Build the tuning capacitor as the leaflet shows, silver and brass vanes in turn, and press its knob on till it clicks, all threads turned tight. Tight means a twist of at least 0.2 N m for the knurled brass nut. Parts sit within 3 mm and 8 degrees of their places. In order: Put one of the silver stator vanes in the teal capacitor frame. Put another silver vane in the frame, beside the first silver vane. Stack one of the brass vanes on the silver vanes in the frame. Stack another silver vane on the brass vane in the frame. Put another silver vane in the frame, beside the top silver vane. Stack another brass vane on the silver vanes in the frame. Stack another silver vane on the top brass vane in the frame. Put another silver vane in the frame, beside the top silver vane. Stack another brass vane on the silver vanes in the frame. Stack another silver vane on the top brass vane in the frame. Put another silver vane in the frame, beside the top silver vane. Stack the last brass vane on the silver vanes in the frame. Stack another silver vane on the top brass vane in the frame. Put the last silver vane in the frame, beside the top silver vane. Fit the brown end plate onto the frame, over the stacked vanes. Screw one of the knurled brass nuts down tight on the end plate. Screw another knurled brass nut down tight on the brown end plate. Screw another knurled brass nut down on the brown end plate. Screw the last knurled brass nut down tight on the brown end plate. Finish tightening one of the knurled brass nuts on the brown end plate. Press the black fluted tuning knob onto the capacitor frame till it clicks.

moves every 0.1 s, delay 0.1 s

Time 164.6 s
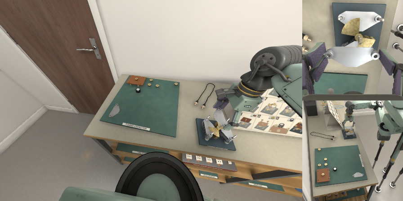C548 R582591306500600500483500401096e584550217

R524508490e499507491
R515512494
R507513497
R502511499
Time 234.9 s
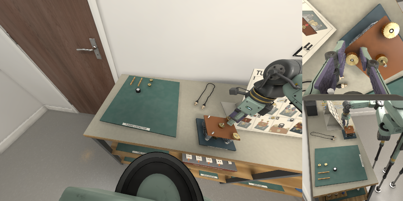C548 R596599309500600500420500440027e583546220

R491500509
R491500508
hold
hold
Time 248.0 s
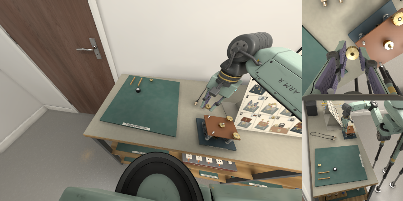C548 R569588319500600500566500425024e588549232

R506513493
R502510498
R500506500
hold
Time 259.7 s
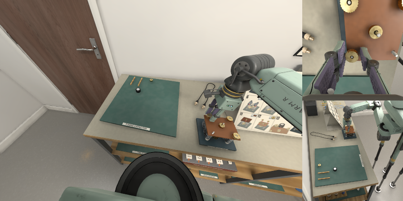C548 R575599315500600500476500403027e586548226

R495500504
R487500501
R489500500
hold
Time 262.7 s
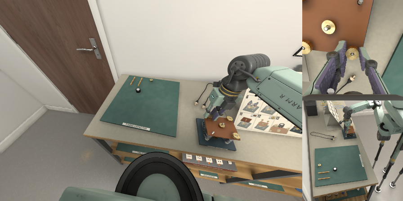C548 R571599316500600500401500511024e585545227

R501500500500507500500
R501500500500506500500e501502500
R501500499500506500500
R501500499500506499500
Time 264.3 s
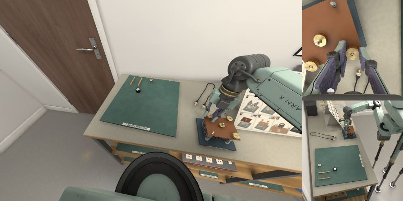C548 R571599316500600500410500543024e585543227

R500500500500499500500
hold
R500500500500499500510
hold
hold
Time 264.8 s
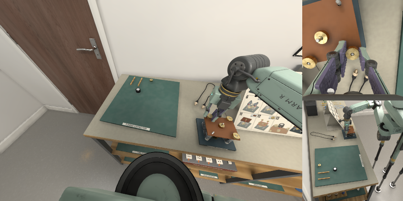C548 R571599316500600500409500542025e585543227

hold
hold
hold
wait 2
R500488500500500500504
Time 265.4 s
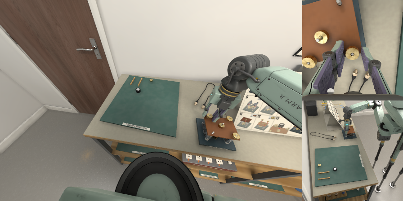C548 R571599316500600500409500542034e585543227

R499476502
R493471510500495500500e501495514
R484473521500488500500e508506530
R475484535500483500500e509506546
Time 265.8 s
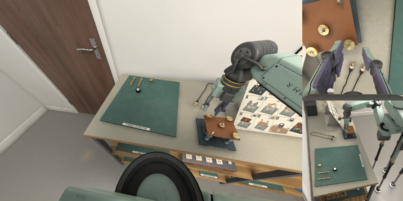C548 R568588321500600500406500534038e585542234

R468496545500481500500e504501556
R463502550500479500500
R461504551500479500500
R461505552501478500500
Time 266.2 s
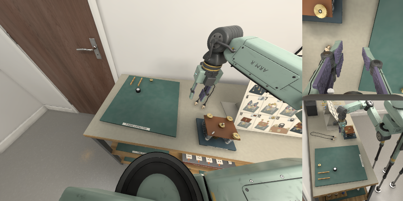C548 R553587342499600499400499504038e586542259

R462508551501478500500
R463510550501479500500
R463511550501479500500
R462512551501479500500
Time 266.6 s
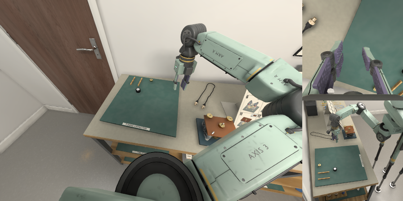C548 R537591364499600499404499472038e579545285

R463512551501479500500
R463511550502479500500
R463512551502478500500e462507547
R465511548502480500500e460505542
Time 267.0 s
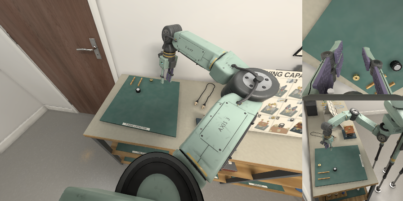C548 R522596386499600499418499443038e564548308

R467510545501481500500
R470510541501483500500
R474511536502485499500
R478512530502487499500
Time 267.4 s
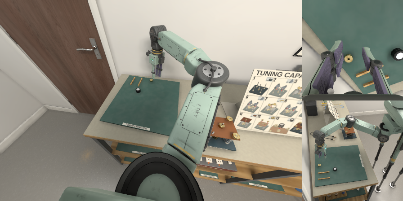C548 R508600404500600499435499424038e546553323

R484513523501490500500
R490515516501493500500
R495516509502496500500
R498510504
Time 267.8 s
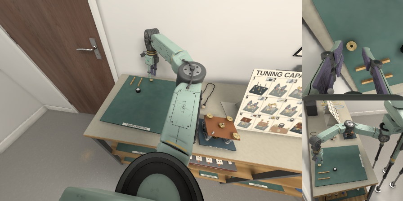C548 R503606411500600500444500417038e538557328

R500503501
R500500500500500500500
hold
hold
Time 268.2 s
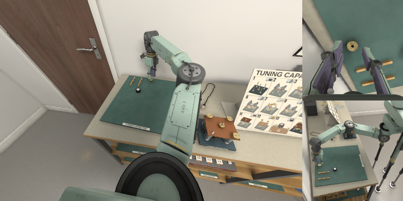C548 R503607411500600500444500417038e538557329

R500507500
R500514500
R501517500
R500515500
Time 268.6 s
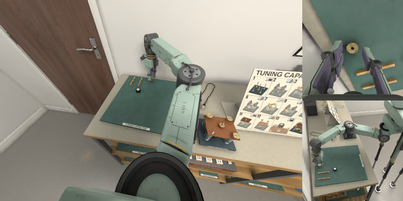C548 R503612411500600500444500417038e539559329

R500513500
R500510500
R500506500
hold
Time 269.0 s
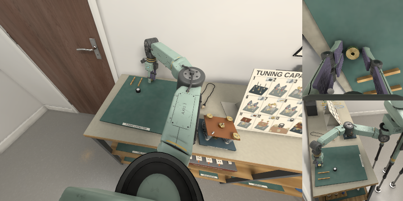C548 R503616411500600500444500417038e539561329

hold
hold
R500500500500500500480
hold
hold
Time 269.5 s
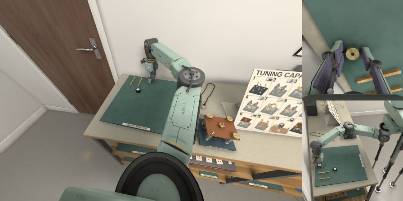C548 R503616411500600500444500417030e539561329

hold
hold
hold
R500499500500500500492
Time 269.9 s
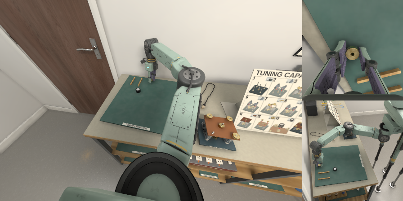C548 R503616411500600500444500417024e539561329

hold
hold
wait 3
R500489500
R501476498
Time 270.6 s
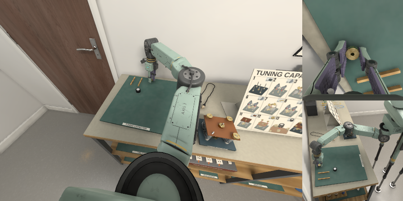C548 R503616411500600500444500417024e539560329

R504466492500498500500
R509464484500496500500
R518471469500494500500
R526482455499492500500
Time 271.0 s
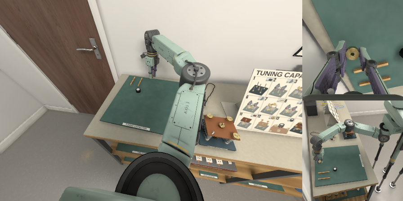C548 R506601406500600501448501415024e546553323

R531488448499491500500
R531491446499491501500
R531492446498491501500
R532492446498491500500
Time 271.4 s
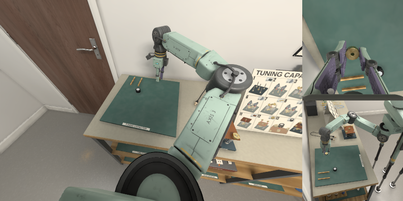C548 R519596384500600502460502409024e568549304

R531491446498491500500
R531491445498491500500
R531492446499491500500
R532492445499490500500
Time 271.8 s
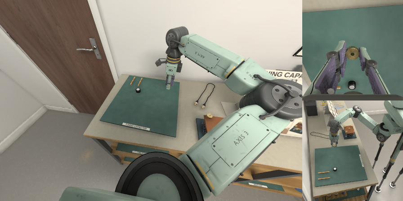C548 R532592360500600501472501404024e582549282

R531491446498490500500
R531492447498491501500e516501442
R532493446499491501500e511497436
R532494445499491500500e507500434
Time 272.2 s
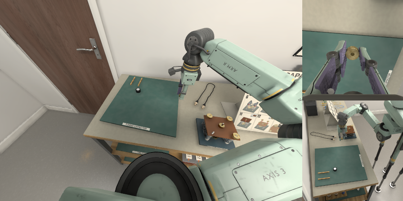C548 R545589336500600501486501401024e589549256

R531496446499491500500e500497433
R529499448499491500500e495499436
R526499454499492500500e490497441
R524500459499493500500e488499448
